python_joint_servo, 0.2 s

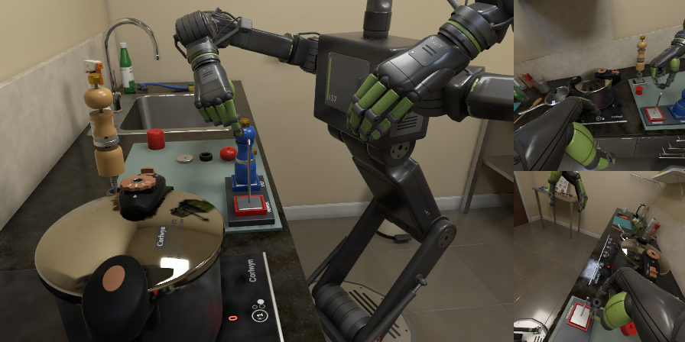R joints 106 16 -92 81 125 -60 0, 444 95 212, -33 11 -94, 39 92 -3, 7, tips 15 31 124, 16 62 125, 7 45 63, -10 43 56, -22 41 51. L joints 72 101 -33 115 115 -80 31, 335 371 298, 0 -38 -92, -100 0 0, 70, tips 15 -4 124, 21 -89 125, 4 -89 125, -13 -90 122, -27 -92 108. Torso joints 429. Base. Camera 747 791 487, -40 -80 -44, -89 45 0
right.servo_j([1.849, 0.282, -1.601, 1.408, 2.183, -1.045, 0.008])
right.gripper.move(0.007)
right.move_thumb(0.015, 0.031, 0.124)
right.move_index(0.016, 0.062, 0.125)
right.move_middle(0.007, 0.045, 0.063)
right.move_ring(-0.010, 0.043, 0.056)
right.move_little(-0.022, 0.041, 0.051)
left.servo_j([1.249, 1.765, -0.576, 2.015, 2.009, -1.399, 0.539])
left.gripper.move(0.070)
left.move_thumb(0.015, -0.004, 0.124)
left.move_index(0.021, -0.089, 0.125)
left.move_middle(0.004, -0.089, 0.125)
left.move_ring(-0.013, -0.090, 0.122)
left.move_little(-0.027, -0.092, 0.108)
torso.move(0.429)
base.move(0.000, 0.000, 0.000)

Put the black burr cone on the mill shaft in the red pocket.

right.servo_j([1.846, 0.259, -1.598, 1.392, 2.174, -1.036, 0.017])
right.gripper.move(0.000)
right.move_thumb(0.016, 0.050, 0.118)
right.move_index(0.018, 0.045, 0.119)
right.move_ring(-0.011, 0.043, 0.056)
right.move_little(-0.021, 0.041, 0.051)
left.servo_j([1.250, 1.764, -0.574, 2.016, 2.009, -1.399, 0.541])
left.gripper.move(0.071)
left.move_thumb(0.015, -0.003, 0.124)
left.move_little(-0.027, -0.092, 0.109)
base.move(0.000, 0.000, 0.001)
